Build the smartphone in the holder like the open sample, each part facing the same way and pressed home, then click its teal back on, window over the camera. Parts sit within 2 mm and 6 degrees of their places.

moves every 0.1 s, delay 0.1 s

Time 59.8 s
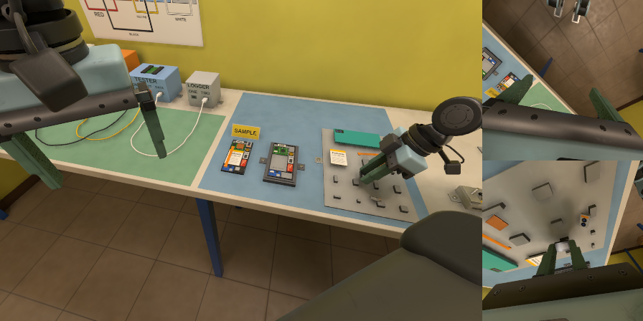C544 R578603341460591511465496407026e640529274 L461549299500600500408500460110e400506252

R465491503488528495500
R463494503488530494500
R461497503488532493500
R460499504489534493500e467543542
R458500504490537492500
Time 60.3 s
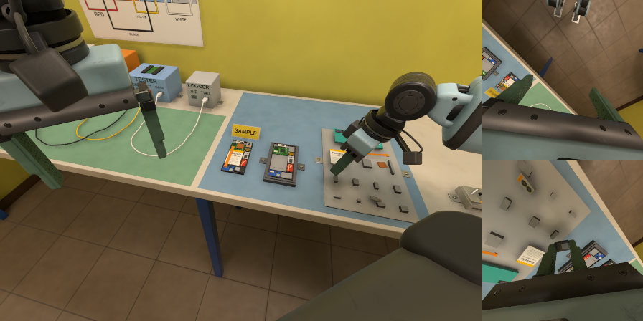C544 R559599343476597507422485439026e632548291 L461549299500600500408500460110e400506252

R456501503490538491500
R456506503491540490500
R459510503494539490500
R470513501497529492500
R482513500498518496500e479504510
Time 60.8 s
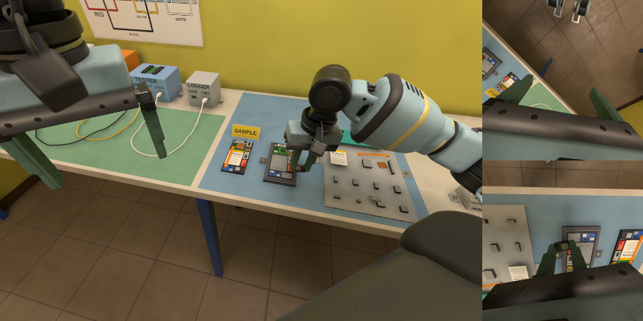C544 R536601345496600501400496507026e606566312 L461549299500600500408500460110e400506252

R493511500499508499500e494497504
R498508500500502500500e501496501
R500505500
hold
hold
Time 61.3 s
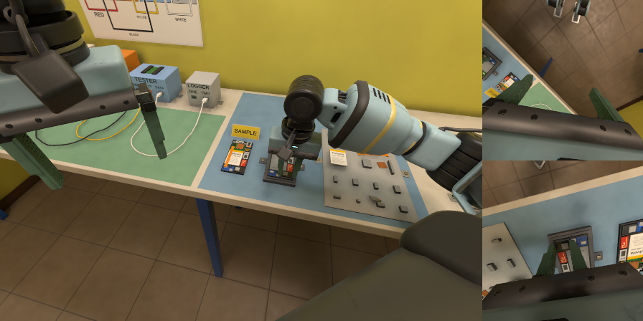C544 R531606346500600500403500523026e601566315 L461549299500600500408500460110e400506252

hold
R500501500500501500500
R500503500
hold
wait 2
R500502501500500500510
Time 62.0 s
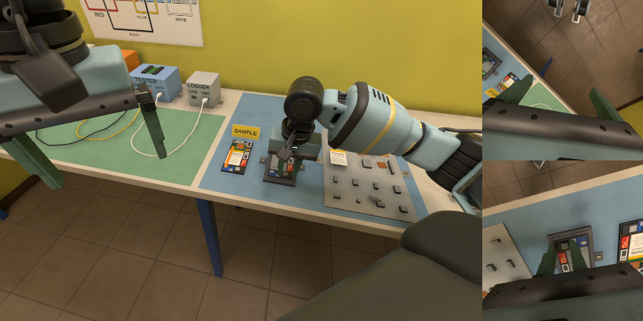C544 R531607346500600500403500524026e601566315 L461549299500600500408500460110e400506252

R500502501500500500506
hold
R499501500
hold
hold
R500496500
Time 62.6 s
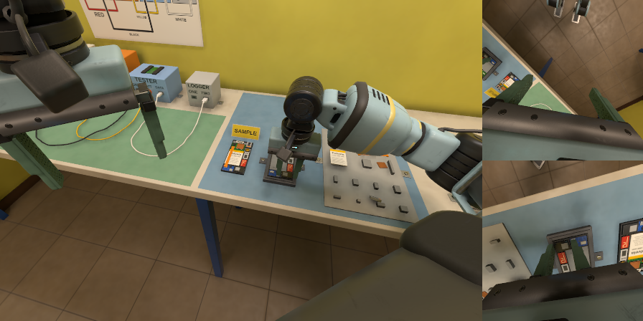C544 R531607346500600500403500524032e601566315 L461549299500600500408500460110e400506252

R501491500500499500538
R506488503500493500500
R514488506500485500500
R525492511500473500500
R534497515500462500500e523486490
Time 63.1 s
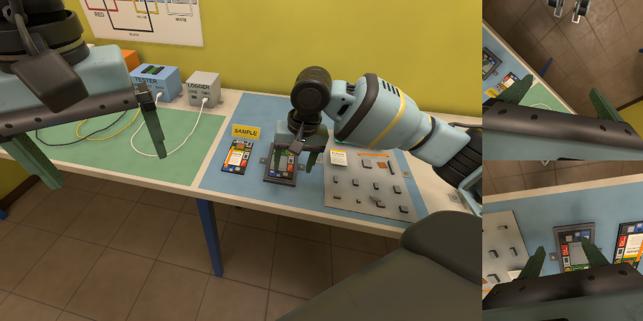C544 R536602348500600500400500508070e602564315 L461549299500600500408500460110e400506252

R538500517500457500500e527480488
R539500517500456500500e524481488
R538500516500456500500
R537500516501456500500
R537501516501456499500
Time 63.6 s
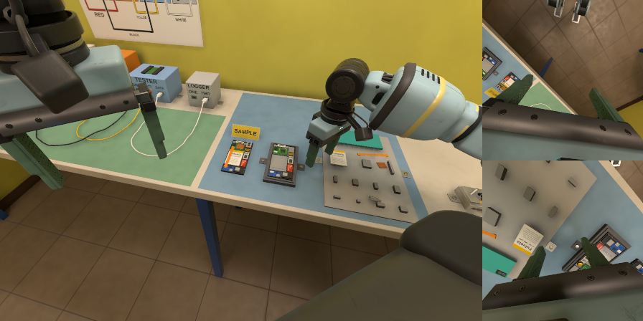C544 R556602356499600500425499434070e615556309 L461549299500600500408500460110e400506252

R536502516500457499500
R528506512500466500500
R518510508500478500500
R510508504500489499500
hold
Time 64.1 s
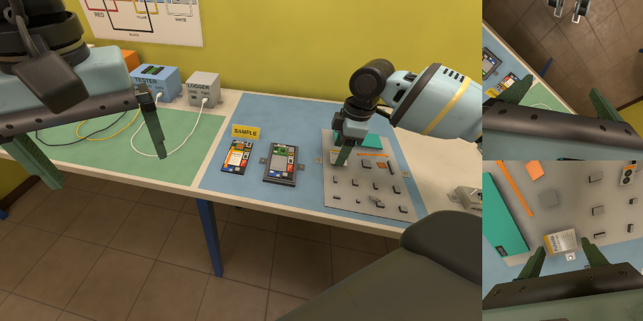C544 R571605363500600500475499403070e620554304 L461549299500600500408500460110e400506252

hold
hold
R500504500
R500507500
R499507500
R499504500
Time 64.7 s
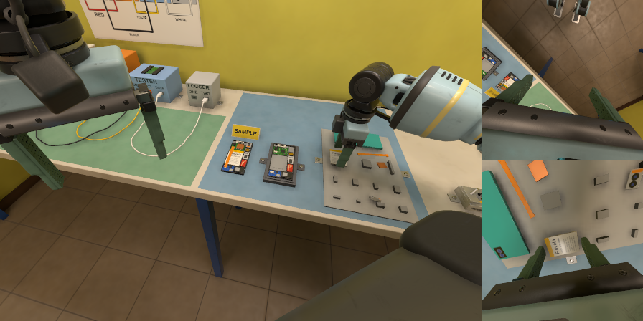C544 R571607363500600500476500403070e620555304 L461549299500600500408500460110e400506252

R500502500
R501501500501500500500
R501500500501500500487
R500500500
hold
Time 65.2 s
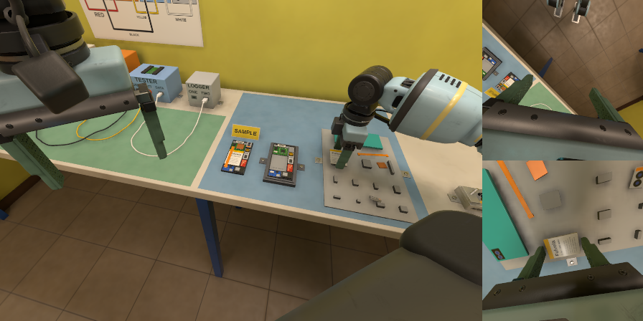C544 R571608363500600501476501403064e621555304 L461549299500600500408500460110e400506252

hold
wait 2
R500496500
R498491500
R493487499
R484486498
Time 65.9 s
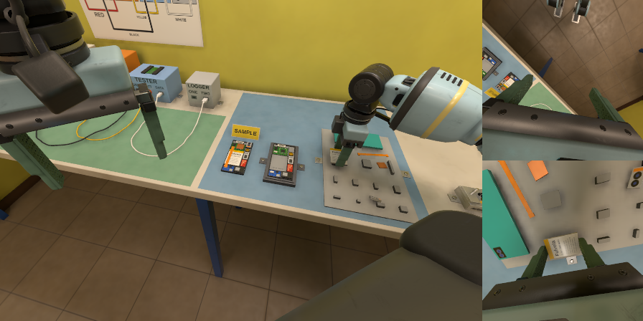C544 R571606363500600501476501403061e621554304 L461549299500600500408500460110e400506252

R473488497
R464493496e482502515
R458497495
R456499494
R457500494
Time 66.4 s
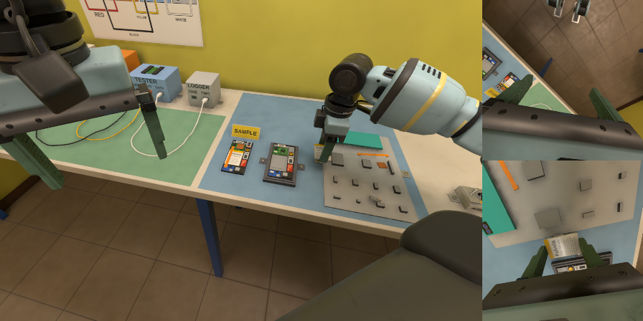C544 R555601361500600501476501403061e613556310 L461549299500600500408500460110e400506252

R458500495
R458501495
R462503495
R471507496500500501500
R482510498
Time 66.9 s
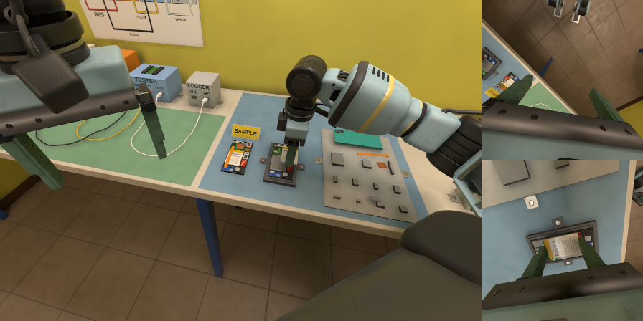C544 R533602358500600501476501403061e597560319 L461549299500600500408500460110e400506252

R492511500
R498509500
hold
hold
hold
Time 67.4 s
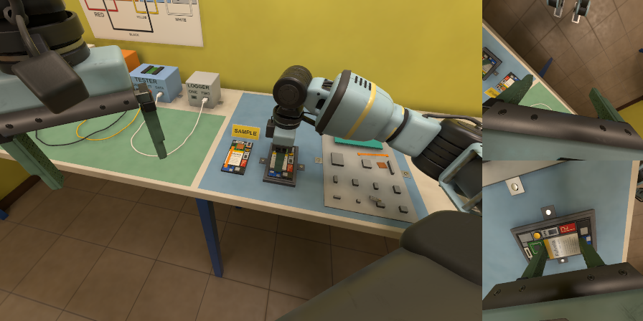C544 R528607358500600501476500403061e594563319 L461549299500600500408500460110e400506252

R500502500
R500503500
hold
hold
R500501500500500499510
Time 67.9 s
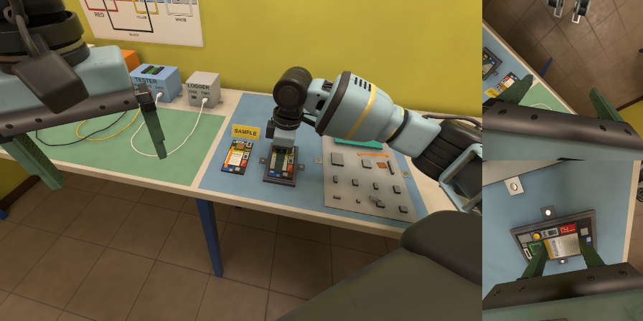C544 R528607358499600500476500403061e594563319 L461549299500600500408500460110e400506252

R500501500500500499506
hold
hold
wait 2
R500496500
R501491499500501501465
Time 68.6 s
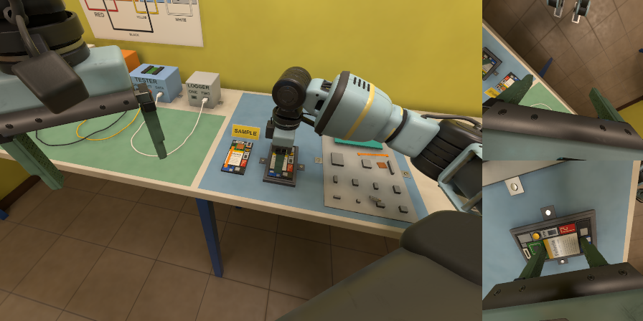C544 R528607358500600500476500403067e594563319 L461549299500600500408500460110e400506252

R507486497498506501500
R515486493495514502500e515491496
R528487486491525503500
R540488480488535503500
R546492477485540501500
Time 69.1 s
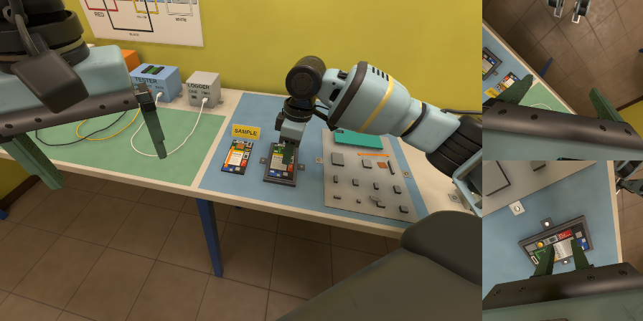C544 R535601354497600493456493410032e601559317 L461549299500600500408500460110e400506252

R548498475483542499500
R549501475481543497500
R550501475480543495500
R549501475479541493500
R547503476479539492500
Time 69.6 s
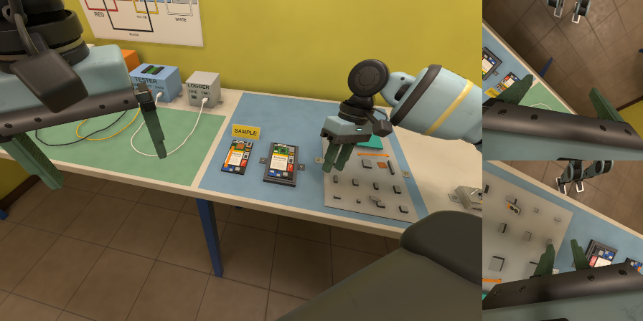C544 R561599341484594470407476473032e622554302 L461549299500600500408500460110e400506252

R543507478479537490500
R538511481479533489500
R527513486484524491500
R517512491490514494500
R508508496495506497500
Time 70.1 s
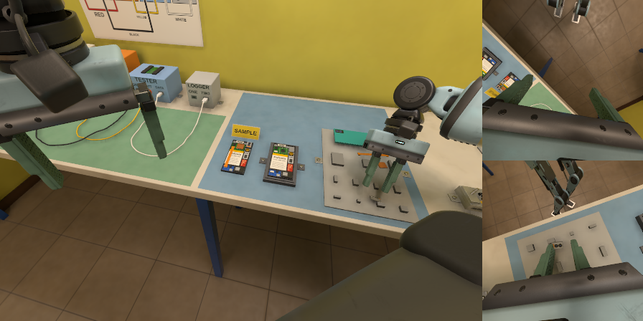C544 R582603330474583450409495541032e633547290 L461549299500600500408500460110e400506252

hold
R499500500500500500500
hold
R500500500
R499504498501500500500
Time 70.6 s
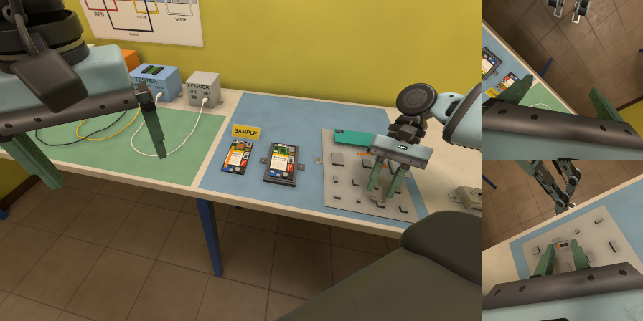C544 R584605328473581448411500546032e633547289 L461549299500600500408500460110e400506252

R497508496502500499500
R497508495
R498506496
hold
R500501500
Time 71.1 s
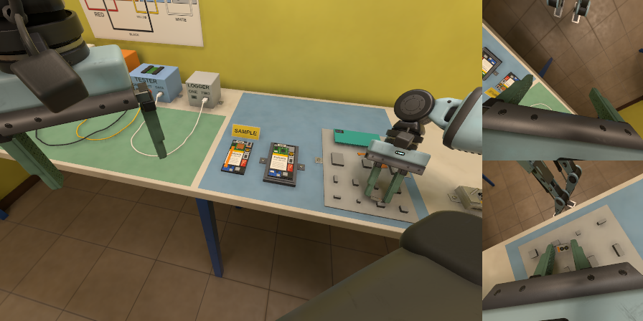C544 R583608327473582449411500546032e634547289 L461549299500600500408500460110e400506252

R500500500500500500487
hold
hold
hold
hold
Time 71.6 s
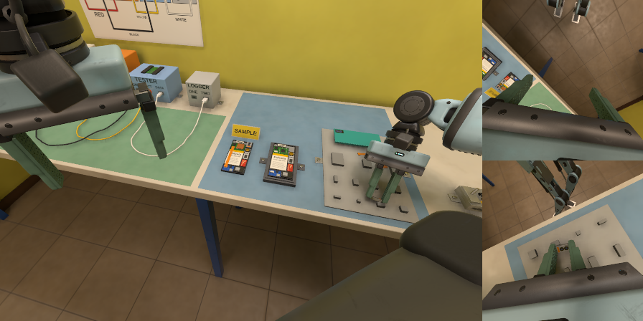C544 R583608327473582449411500546023e634547289 L461549299500600500408500460110e400506252

hold
R501498502
R502495503
R502494504
R501494504500501500500
R495491507501505496500
R488487512502511491500
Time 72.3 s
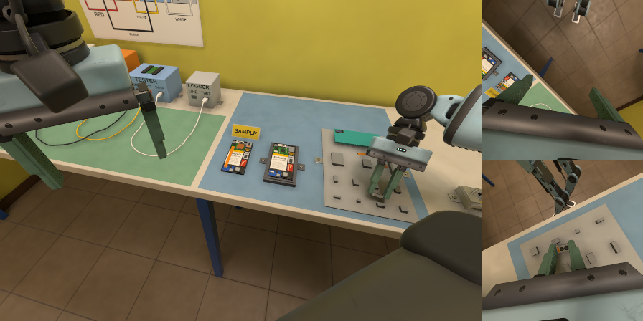C544 R583606328473582450411500546023e633547289 L461549299500600500408500460110e400506252

R477485521503517487500
R468485530504523484500e482511523
R462489536506526482500e475513529
R460492538507528482500e470513531
R460497537507530483500e467511531
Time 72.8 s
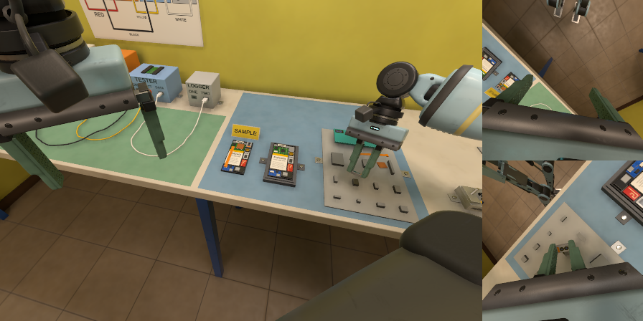C544 R570599341480591463434515574023e626551299 L461549299500600500408500460110e400506252

R460499537508531485500
R460502537509531487500
R462504536510530488500
R465509533510529489500
R469512529510528491500
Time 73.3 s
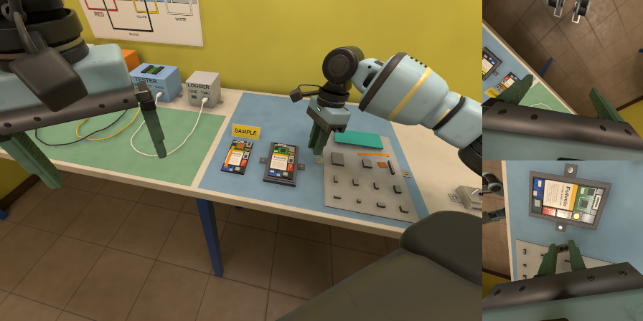C544 R549598361492599485489514598023e606556315 L461549299500600500408500460110e400505252

R478513521509522494500
R487514513506515497500
R495513506503508499500
R499510502
hold
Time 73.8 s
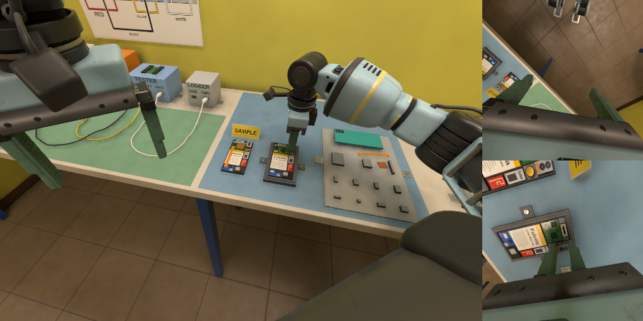C544 R538605372500600499524501597023e594559320 L461549299500600500408500460110e400505252

hold
hold
R500501500500500499500
R500502500
R500502500
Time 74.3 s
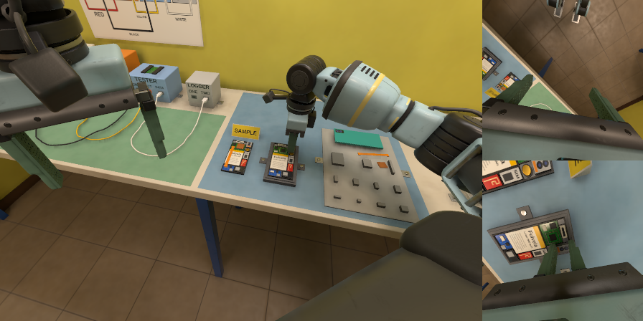C544 R538606372500600500525500597023e594560320 L461549299500600500408500460110e400506252

R500501500500500500510
R500501500500500500506
hold
hold
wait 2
R500497500
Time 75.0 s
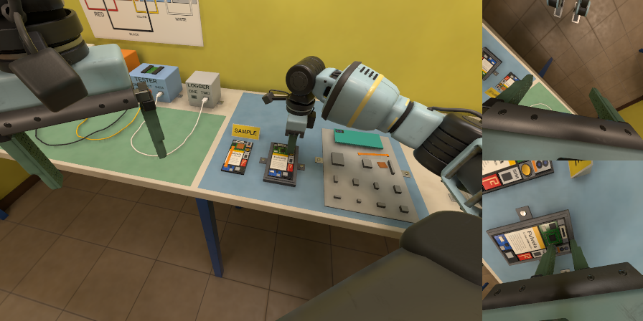C544 R538607372501600500525500597029e594560320 L461549299500600500408500460110e400506252

R501495500
R502496499
R503498499
hold
R501500500
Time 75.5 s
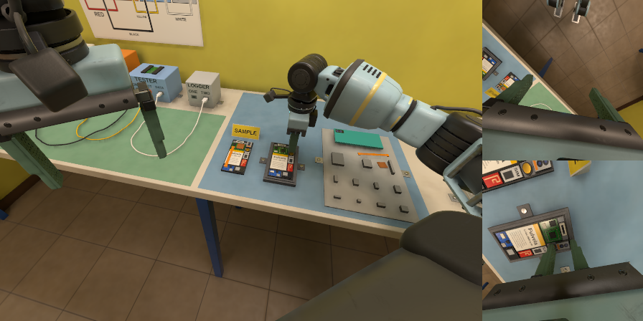C544 R539605371501600500525500597029e595560320 L461549299500600500408500460110e400506252

R500500500500500500478
R500500500
hold
hold
hold
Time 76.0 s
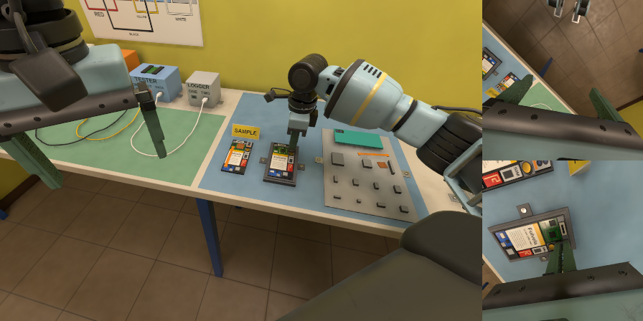C544 R539605371501600500525500597004e595560320 L461549299500600500408500460110e400506252

R500503500
R500506500
R500509500
R500511500
hold
hold
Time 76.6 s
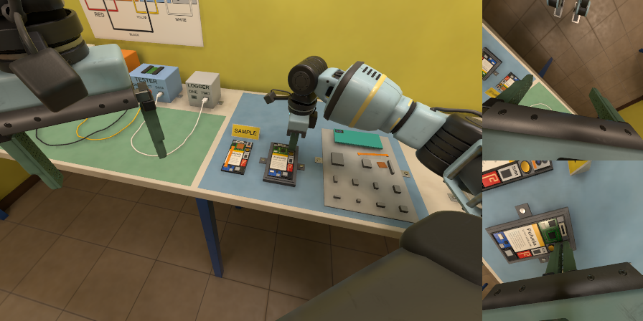C544 R539606372500600500525500597004e595560320 L461549299500600500408500460110e400506252

hold
hold
R500501500
R501492499500500500524e503493500
R507485498500499500500
R517484496500497500500
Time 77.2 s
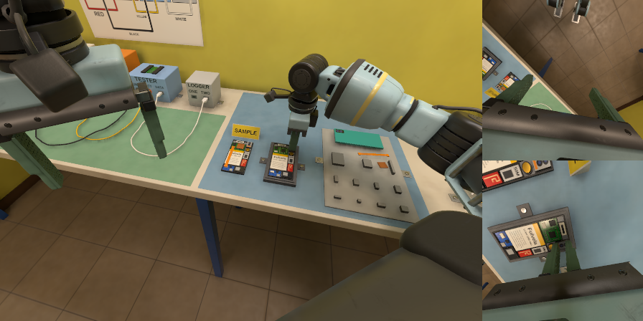C544 R540604371500600500524500597020e595559319 L461549299500600500408500460110e400506251

R532491493500496500500
R545497491500496500500
R552500489500496500500
R554501488500496500500
R555500488500495500500
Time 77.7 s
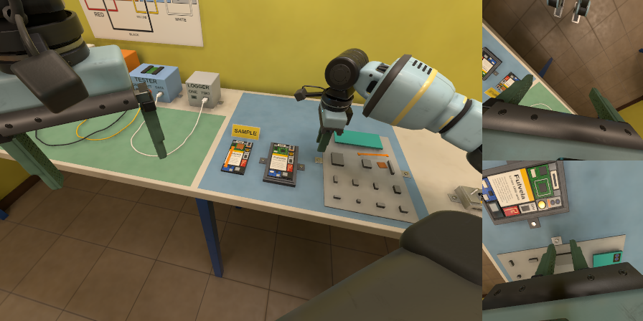C544 R561601366501600501517499599028e610556312 L461549299500600500408500460110e400506252

R555500488499495500500
R554501488499496500500
R553503488500496500500
R548507489500496500500
R542510491500496500500
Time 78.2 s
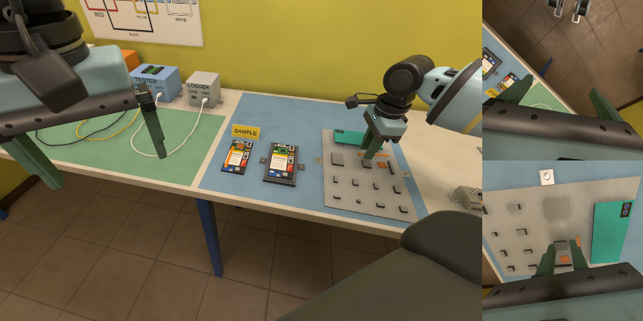C544 R590602360500600500509500600028e629549295 L461549299500600500408500460110e400506252

R530513494500496500500
R518512496500496500500
R508508498
R503502500
hold
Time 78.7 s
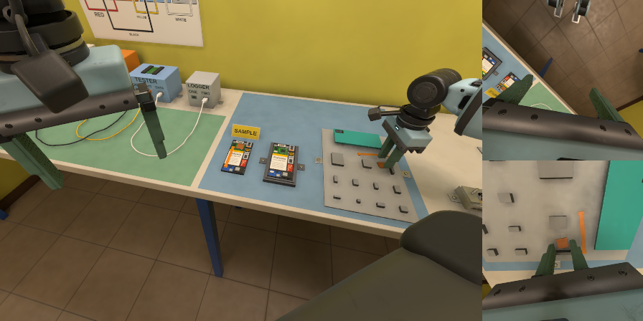C544 R601607357500600500503500600028e634544288 L461549299500600500408500460110e400506252

hold
R499505500
R499509500
R500509500500499500500
R500506500
hold
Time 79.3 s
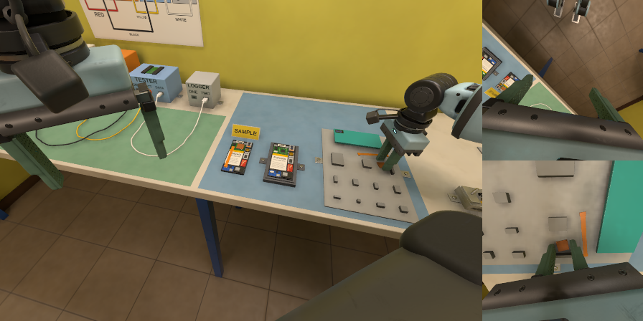C544 R601610357500600500502500600028e634545288 L461549299500600500408500460110e400506252

hold
R500500500500500500489
hold
hold
hold
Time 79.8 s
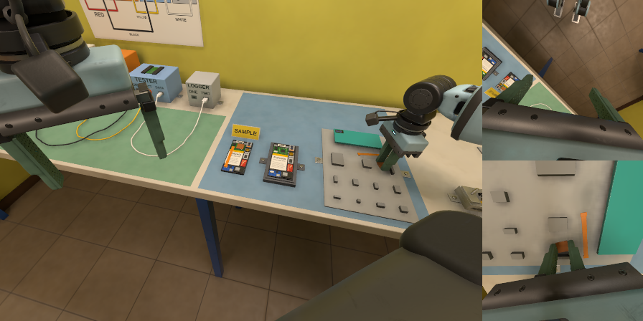C544 R601611357500600500502500600021e634545288 L461549299500600500408500460110e400506252

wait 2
R500497500
R500494500
R500492500
R499491500
R493489501500502500500
R484486503500503500500
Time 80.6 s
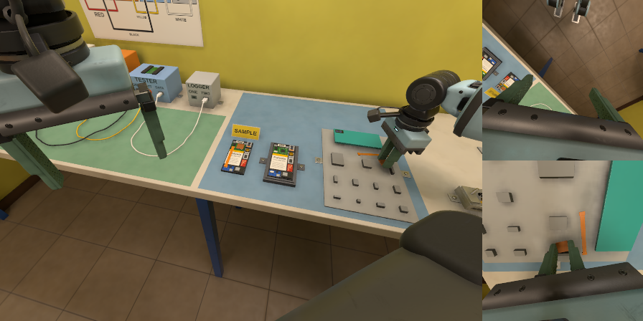C544 R601607357500600500502500600021e634544288 L461549299500600500408500460110e400506252

R467485506500504500500
R453486508499504500500e481512526
R443491510499504500500
R438495511500504500500
R435499511500505500500
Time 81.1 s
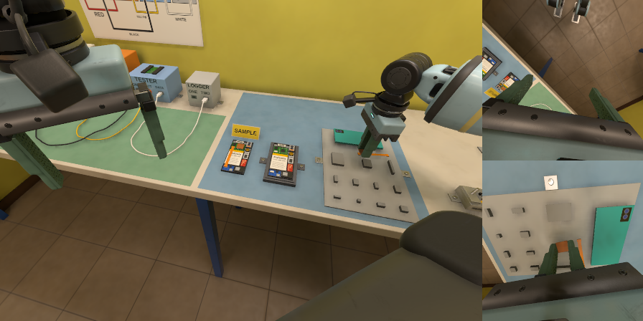C544 R582600361500600500509500600021e627549298 L461549299500600500408500460110e400506252

R435499511500505500500
R436500510500504500500
R438501510501504500500
R446505509501504500500e458506522
R456509508500504500500e464504516
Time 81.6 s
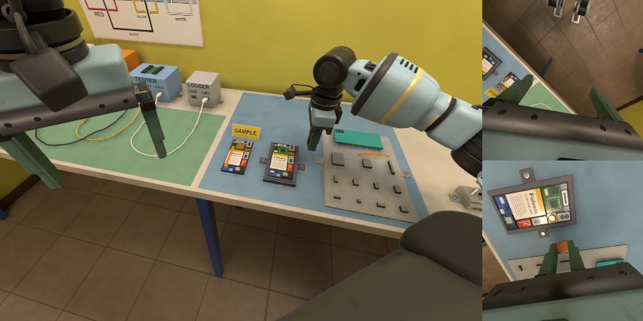C544 R547600367500600500518500598021e604557316 L461549299500600500408500460110e400505252

R470512505500504500500
R482513503500504500500
R492509501
R497505500
hold
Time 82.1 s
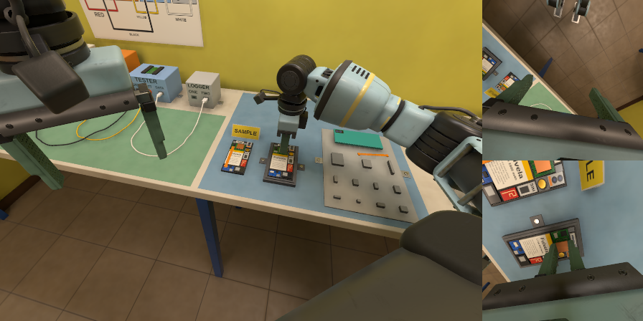C544 R532606369501600499524500597021e591560321 L461549299500600500408500460110e400506252

R501501500
hold
hold
R500500501
R500501501
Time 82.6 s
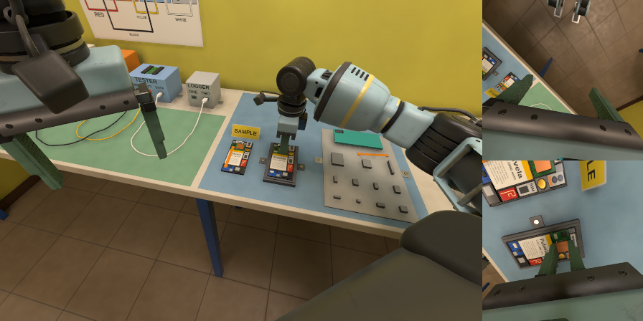C544 R532606369500600500524500597021e591561321 L461549299500600500408500460110e400506252

hold
R500502500
hold
R500500500501500500510
R500500500500500500506
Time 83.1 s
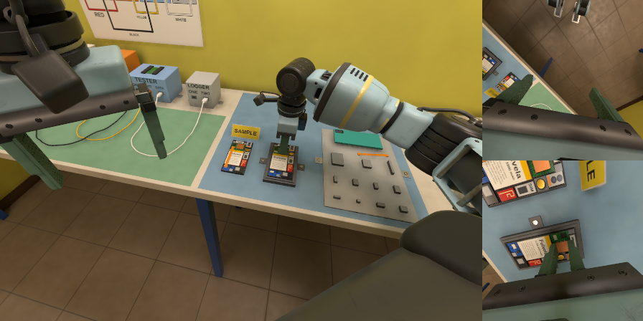C544 R532607370500600500524500597021e591561321 L461549299500600500408500460110e400506252

hold
R500500500500500500500
hold
hold
R500498499
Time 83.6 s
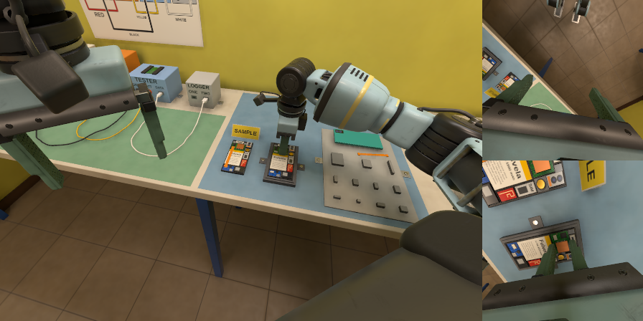C544 R532607370500600500524500597027e591561321 L461549299500600500408500460110e400506252

R500496499
R500496500
hold
hold
R500500500500500500480
hold
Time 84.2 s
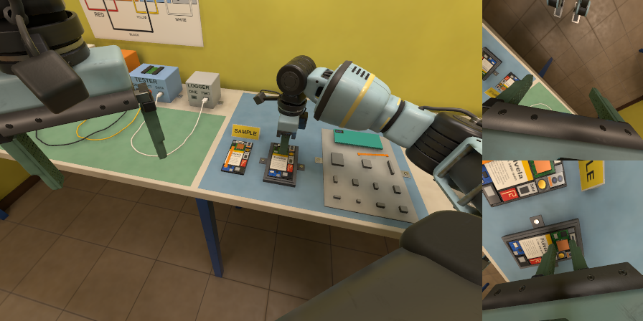C544 R532606369500600500524500597027e591560321 L461549299500600500408500460110e400506252

hold
hold
hold
R500503500
R500507500
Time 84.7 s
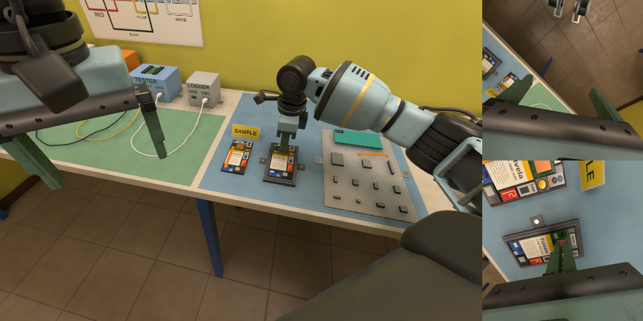C544 R532606369500600500524500597004e591560321 L461549299500600500408500460110e400506252

R500509500
R501511500
R501512500
hold
hold
R500501500
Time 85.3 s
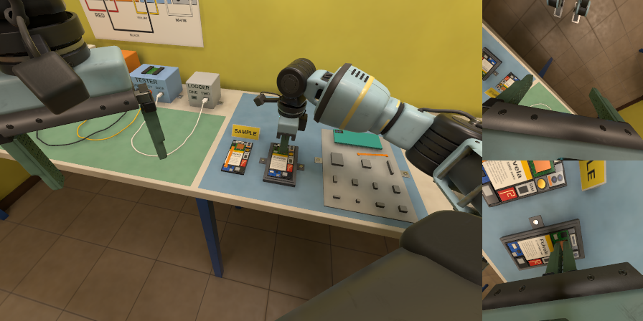C544 R532607370500600501524499597004e591561321 L461549299500600500408500460110e400506252

R501492500499500500510
R507485500500499500500
R517483500501498500500
R533490499500497500500
R547497499500497500500e535491486
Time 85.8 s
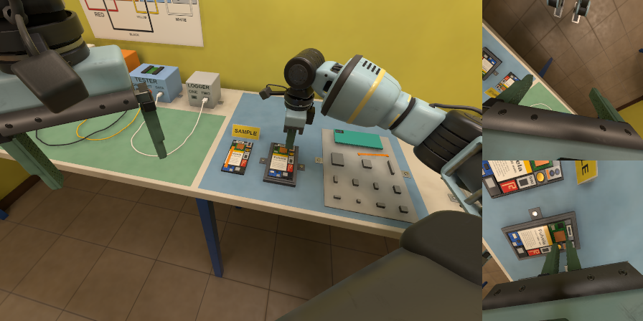C544 R538601370500600501522499598014e594559321 L461549299500600500408500460110e400506252

R556500499500497500500
R560500499500497500500
R561500499500497500500
R561500499499496500500
R560500499499496500500
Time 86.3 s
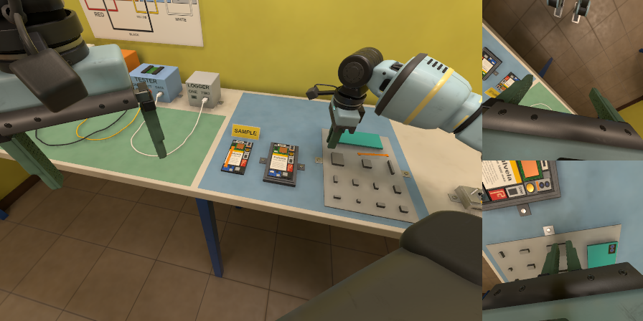C544 R569601368500600501516499599014e614555309 L461549299500600500408500460110e400506252

R558501499500497500500
R552505500500497500500
R544510499500497500500
R531513500500498500500
R519512500500498499500
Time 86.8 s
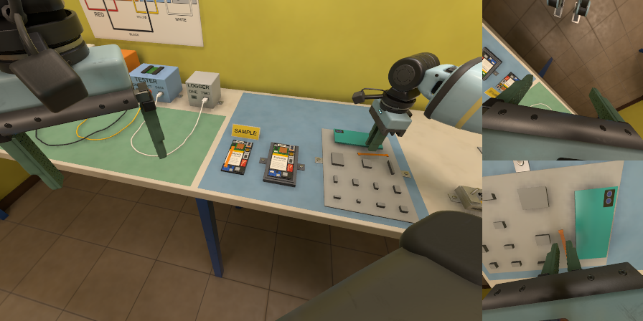C544 R596604368500600500510500599014e627550298 L461549299500600500408500460110e400506252

R508508500
hold
R500500500500500500500
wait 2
R500503500
R500506500
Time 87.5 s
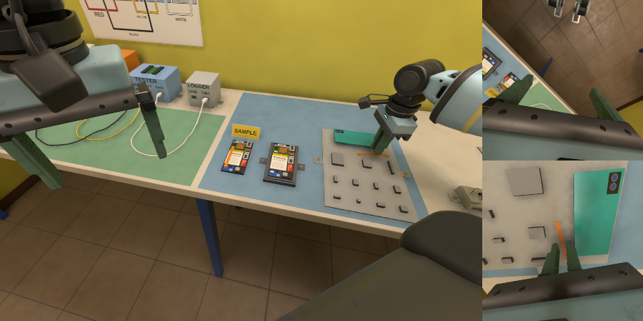C544 R600606368500600500508500600014e628550296 L461549299500600500408500460110e400506252

R500509500
R499509500
R499506500
R500503500
R500502500
